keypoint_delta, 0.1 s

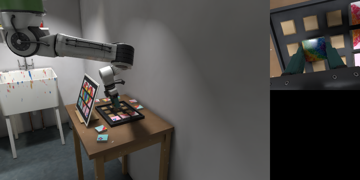R -123 468 1079, 23 96 13, 50 -1 -87, 49. Base. Camera 525, 0 32 95, 100 -1 0

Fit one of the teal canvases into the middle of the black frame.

R500501500504499494495500511 B500500500
